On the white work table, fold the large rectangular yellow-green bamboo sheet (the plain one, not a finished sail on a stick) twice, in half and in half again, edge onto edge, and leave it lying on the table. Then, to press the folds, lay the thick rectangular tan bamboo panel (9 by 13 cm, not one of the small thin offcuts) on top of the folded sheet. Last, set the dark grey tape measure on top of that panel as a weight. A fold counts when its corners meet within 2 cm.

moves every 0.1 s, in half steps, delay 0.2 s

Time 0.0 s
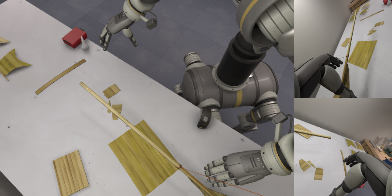C560 R478619368500600500401500486081t513490603i518589604m503590605r489590602l476588586e491560450 L549627275500600500599500514081t513510603i518411604m503411605r489410602l476412586e637618303

hold
R500502500 L500502500
R500504500e506496500 Le504494500
R500504500e514490500 L500502500e506488498
Re522484498 Le508484498
Re526482498 Le510480498
Re528480496 Le510478498
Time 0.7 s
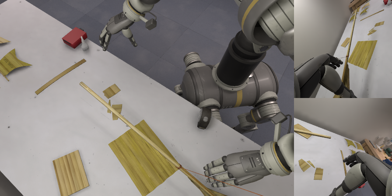C560 R478619368500600500401500486081t513490603i518589604m503590605r489590602l476588586e494558450 L549627275500600500599500514081t513510603i518411604m503411605r489410602l476412586e638616303

Re528480496 Le510478498
R500502500e526480496 Le508480498
R500500500e522482496 L500500500e506482500
R500498500e518488498 Le506486500
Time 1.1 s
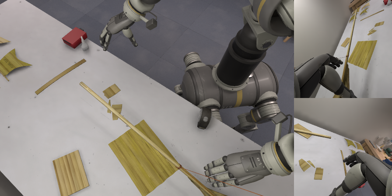C560 R478619368500600500401500486081t513490603i518589604m503590605r489590602l476588586e500553449 L549627275500600500599500514081t513510603i518411604m503411605r489410602l476412586e640611303

Re512492500 L500498500
hold
hold
hold
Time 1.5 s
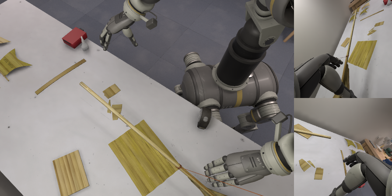C560 R478619368500600500401500486081t513490603i518589604m503590605r489590602l476588586e502552448 L549627275500600500599500514081t513510603i518411604m503411605r489410602l476412586e641609303

hold
hold
L500500500
R498500500498502500500
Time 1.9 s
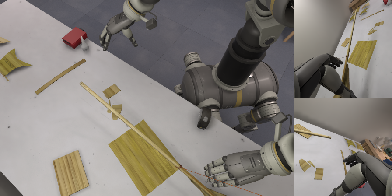C560 R478619368500600500401500486081t513490603i518589604m503590605r489590602l476588586e502552448 L549627275500600500599500514081t513510603i518411604m503411605r489410602l476412586e641609303

R498500498496506498500
R500500496490512494500
R500502494484518490500
R498502494480526488500
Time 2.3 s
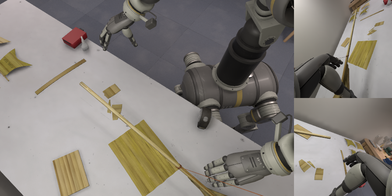C560 R478619368501600498401501490081t513490603i518589604m503590605r489590602l476588586e502552449 L549627275500600500599500514081t513510603i518411604m503411605r489410602l476412586e641609303

R496502492476532484500
R494502490472538482500
R492502490468544478500
R490504492466552474500
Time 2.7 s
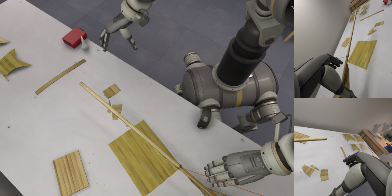C560 R477619365510597477402513513081t513490603i518589604m503590605r489590602l476588586e501557450 L549627275500600500599500514081t513510603i518411604m503411605r489410602l476412586e641609303

R486504496464558472500
R482504498464564470500
R478506500464570466500
R476508506462574462500
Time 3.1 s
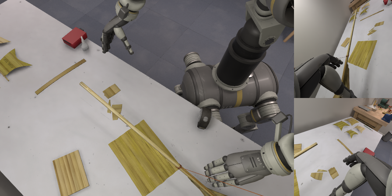C560 R475620363512584446421541546081t513490603i518589604m503590605r489590602l476588586e501565454 L549627275500600500599500514081t513510603i518411604m503411605r489410602l476412586e641609303

R472512512462580458500
R470516520466584456500
R468520524468588452500
R468522530469590450500
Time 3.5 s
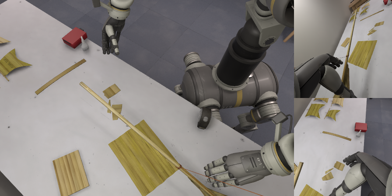C560 R469621364498566425466570562081t513490603i518589604m503590605r489590602l476588586e501574458 L549627275500600500599500514081t513510603i518411604m503411605r489410602l476412586e641609303

R468528538471590448500e510552526
R470532544475592444500e514556526
R475538550479592442500e516552526
R479538552481590440500e516546526
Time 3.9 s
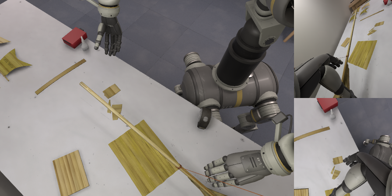C560 R460628373463555425544581539081t513490603i518589604m503590605r489590602l476588586e503585463 L549627275500600500599500514081t513510603i518411604m503411605r489410602l476412586e641609303

R485542554483588438500e518544526
R489542556487586438500e518542526
R493542556489582438500e520540526
R497542556491578440500e522538526
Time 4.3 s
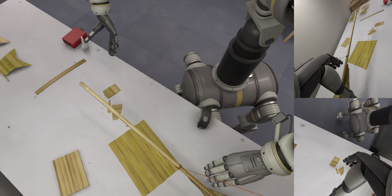C560 R456637386449569449585551484081t513490603i518589604m503590605r489590602l476588586e507595469 L549627275500600500599500514081t513510603i518411604m503411605r489410602l476412586e641609303

R499540554491574442500e522536524
R501536552493568442500e520532524
R504534548493562444500e520530522
R504532544495556448500e520526520
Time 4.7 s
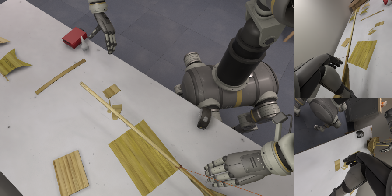C560 R456645397459586468578515439081t513490603i518589604m503590605r489590602l476588586e512603474 L549627275500600500599500514081t513510603i518411604m503411605r489410602l476412586e641609303

R506526540496550452500e518522518
R506522536496544458500e518520516
R504520532496538462500e516518514
R504516528498532468500e512514512
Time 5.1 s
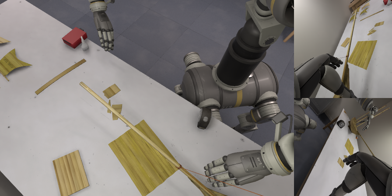C560 R458652407484596477547487413081t513490603i518589604m503590605r489590602l476588586e516608479 L549627275500600500599500514081t513510603i518411604m503411605r489410602l476412586e641609303

R504514522498526474500e510512510
R502508516498518480500e508508508
R502506510500512486500e504506504
R500504506500506494500
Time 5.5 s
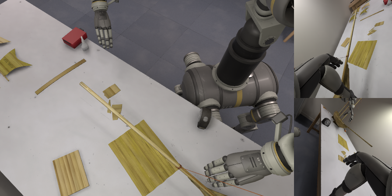C560 R459655412501597477522477405081t513490603i518589604m503590605r489590602l476588586e519611481 L549627275500600500599500514081t513510603i518411604m503411605r489410602l476412586e641609303

R500502502500502498500
hold
hold
hold
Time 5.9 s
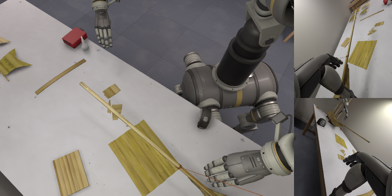C560 R460656413504597476516476404081t513490603i518589604m503590605r489590602l476588586e519611481 L549627275500600500599500514081t513510603i518411604m503411605r489410602l476412586e641609303

hold
Li501500500r500511501l500503502
Lm501500500r500539494l501520506
Li502500500m502500500r501552474l505547495
Lr502542458l506552471
Lr502520460l504533461
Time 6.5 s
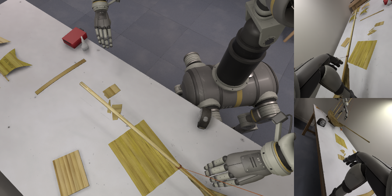C560 R460656413504597476517476404081t513490603i518589604m503590605r489590602l476588586e519611481 L549627275500600500599500514081t513510603i519411604m504411605r490447596l478435592e641609303

Lr500504477l501510471
Lr500500492l500500487
Rt500501500i500499500m500499500r500499500 Lr500500498
Rt500504501i500496501m500496500r500496500l500497502 L498502508500498502500l500499497
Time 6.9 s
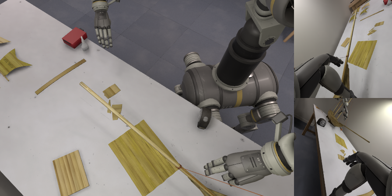C560 R460656413504597476517476404081t513490603i518589604m503590605r489590602l476588586e519611481 L549627275500600500599500514081t513511603i520411604m505411605r491466557l482468553e641609303

Rt500504501i500495501m500495500r500495500 L496508522500496504500l501500499
Rt500506501i500493501m500495500r500495500l500497502 L492518544498492508500r500500499l500500499
Rt500507500i500494500m500495500r500495500l500496502 L487526566496486512500
Rt500506500i500495500m500495500r500495500 L473536578496480512500
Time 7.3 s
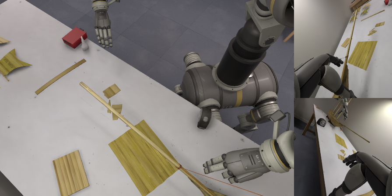C560 R460656413504597476517476404079t513493604i518585605m503586605r490586602l476585587e519611481 L549629278498600500599502516081t513511603i520411604m505411605r491466556l482468551e643612306

Rt500505500i500496500m500495500r500495500l500497502 L457544578496476512500
Rt500506500i500495500m500495500r500495500 L441550569496476512500e464566546
Rt500506500i500495500m500495500r500495500l501497501 L431552559496476512500e442574549
Rt500505500i500496500m500495500r500495500l501495502 L427552555496474510500
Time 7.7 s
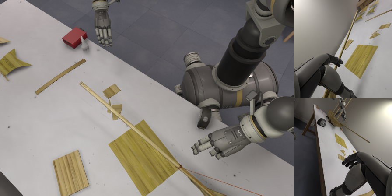C560 R460656413504597476517476404066t513500604i518578605m503580605r490580602l476582589e519611481 L541637295489599496594512531081t513511603i520411604m505411605r491466555l482468550e640623317

Rt500505500i500495500m500495500r500495500l500494502 L425554553496474508500
Rt500505500i500495500m500495500r500495500l500495501 L424554549496474508500
R500498500t500505500i500495500m500495500r500495500l500495500 L424556547496476508500
Rt500504500i500495500m500495500r500495500l500496500 L426562527496482504500
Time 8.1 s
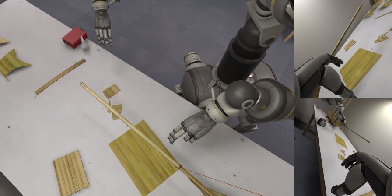C560 R460656413504597476517476404051t513508604i518571605m503573605r490573602l477573592e519611481 L522650308483598490584520550081t513511603i520411604m505411605r491466555l482468550e624639330

Rt500504500i500495500m500495500r500495500l500496500 L432568497498490500500
Rt500504500i500495500m500495500r500495500l500496500 L440562475502496496500
Rt500504500i500495500m500495500r500495500l500496500 L448546467506498494500
Rt500504500i500495500m500495500r500495500l500496500 L452528464506500492500
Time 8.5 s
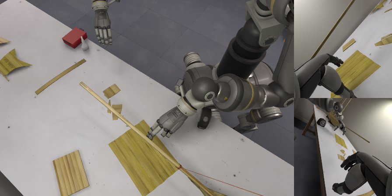C560 R460656413504597476517476404041t513512604i517565605m504567605r490567602l477568592e519611481 L507664309483598488579521558081t513511603i520411604m505411605r491466555l482468550e609645338

Rt500504500i500495500m500495500r500495500l500496500 L452518462508500490500
Rt500504500i500495500m500495500r500495500l500496500 L458510466508500492500
Rt500504500i500495500m500495500r500495500l500496500 L470506474504500494500
Rt500504500i500494500m500495500r500495500l500496500 L484504486502500496500
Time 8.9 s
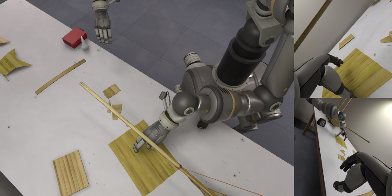C560 R460656413504597476517476404030t513517604i517559605m504561605r490560602l477563592e519611481 L497669301490599493580512559081t513511603i520411604m505411605r491466555l482468550e597644332

Rt500504500i500494500m500495500r500495500l500496500
Rt500504500i500494500m500495500r500495500l500495500
Rt500504500i500494500m500495500r500495500l500495500
Rt500505500i500494500m500495500r500495500l500495500
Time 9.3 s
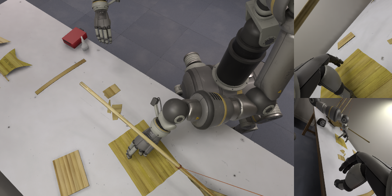C560 R460656413504597476517476404019t513521605i517552606m504555605r490554602l477558592e519611481 L495670300492599494580510559081t513511603i520411604m505411605r491466555l482468550e594644331

Rt500505500i500494500m500495500r500495500l500494500 L500500500
Rt500505500i500494500m500495500r500495500l500494500
Rt500505500i500495500m500495500r500495500l500494500
Rt500505500m500495500r500495500l500494500
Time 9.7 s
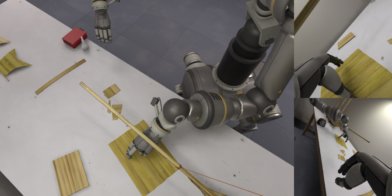C560 R460656413504597476517476404009t513526605i518546606m504549605r490549602l477552592e519611481 L495670300491599494580510559081t513511603i520411604m505411605r491466555l482468550e594644331

Rt500505500m500495500r500495500l500495500
Rt499505500 L496502498502500498500
Rt499505500 L494506496502500496500
Rt500504498i500497499m500499499 L494508496502500496500
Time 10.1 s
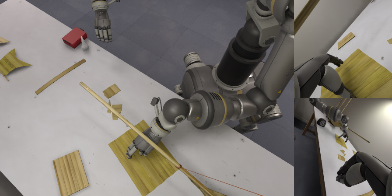C560 R460656413504597476517476404000t513532605i518542605m504543606r490543602l477545592e519611481 L495670300492600494580510559081t513511603i520411604m505411605r491466555l482468550e593644331

Rt502516493i499491496m500495497 L492508496504500496500
Rt503525488i499486494m500493497 L492506494504500496500
Rt502515494i499491496m500496498 L494508494504500494500
Rt502504499i501496499m500499500 L494508496
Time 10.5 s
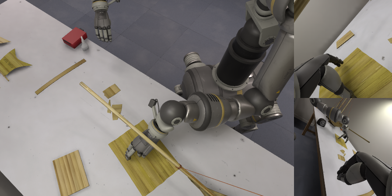C560 R460656413504597476517476404000t512537603i517542605m503541604r490542602l477544592e519611481 L493671299495600497580506559081t513511603i520411604m505411605r491466555l482468550e590643330

Rt502500500i502497499m501500500 L494508496502500498500
Ri501497499 L496510498
L500510500
L500512502
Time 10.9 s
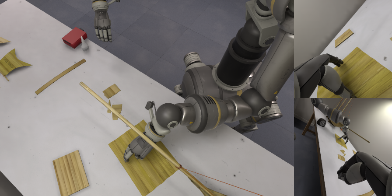C560 R460656413504597476517476404000t512535604i518542606m503541605r490542602l477544592e519611481 L492673298497600498581503559081t513511603i520411604m505411605r491466555l482468550e588643329

L500512500
Rt500503499i500499500 L500512500
L502516500
L500500500
